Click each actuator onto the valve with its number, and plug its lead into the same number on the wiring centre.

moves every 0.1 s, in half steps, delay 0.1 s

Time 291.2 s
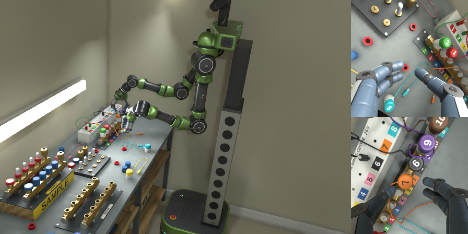C525 R428748787496598517594498535048t500466645i512532646m488532647e530707794 L445744703466593514458472586020t500518644i512481646m488482646e554720694

R633468511492488496500 L534546616499498446500t500499500i500501500m500502500
R645488512492488496500 L534548616501498446500t500507503i500497502m500495502
R649502512492488496500 L532548616501496446500
R651512512494488496500 L532548616501496446500
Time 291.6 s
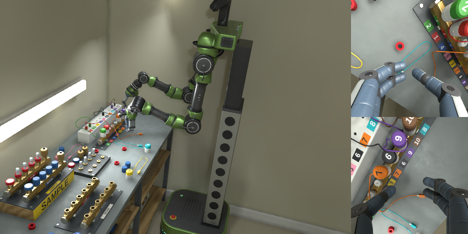C525 R445743788496599513592498540049t500466645i512533646m488532647e545714797 L450751718490599513451483586010t500513643i512485645m488487645e548720693

R649518512494488496500 L532550616501496446500
R649522512494488496500 L532550616501496446500
R647524512492488496500 L532550614501496448500
R649524512492488496500 L532550614501496448500
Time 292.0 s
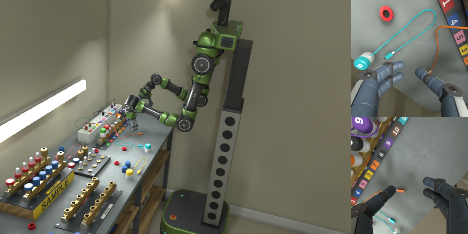C525 R470746790497600509589498546049t500466645i512533646m488532647e566720799 L455760739522596514446500584020t500519645i512482646m488482646e537719696

R647522512492488496500 L532550614501498448500
R649522510492488496500 L532550614501498448500
R647520510492488496500 L532550610501496448500
R645516510492488496500 L529542595502496456500
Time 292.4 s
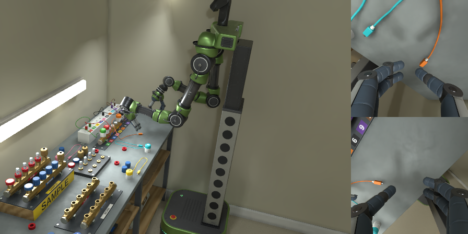C525 R493750792498600505585499552049t500466645i512533646m488532647e589720801 L461768756548586515447515584020t500519645i512482646m488482646e526717702

R641512511494488496500 L524534575500496466500
R623506508494490496500 L517520547501498478500
R596502505496492498500
R562500503
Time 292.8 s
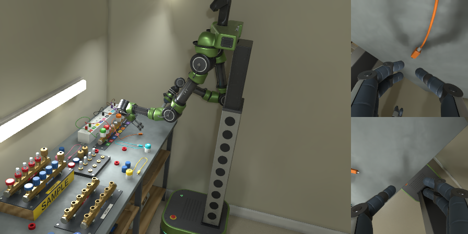C525 R513752794499600501582500557049t500466645i512533646m488532647e611714799 L464772768563576516450524583020t500519645i512482646m488482646e516713709

hold
L500500500
hold
hold
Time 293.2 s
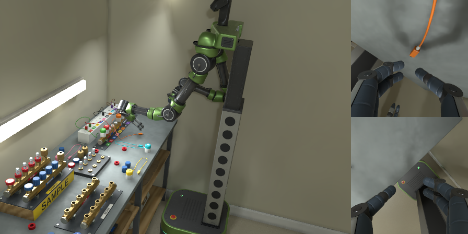C525 R519752794499600500581501558049t500466645i512533646m488532647e618711796 L464773769564575516450525583020t500519645i512482646m488482646e515712709

hold
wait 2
R502498498
R502500496
hold
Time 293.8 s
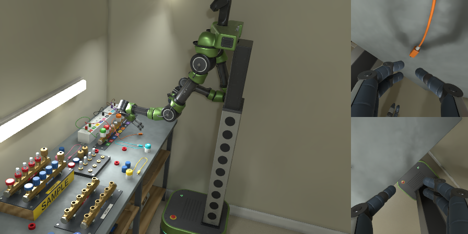C525 R519752794499600500581500558049t500466645i512533646m488532647e618711796 L464773769564575516450525583020t500519645i512482646m488482646e515712709

hold
hold
L500516498
L498534496502502498500
L498546496
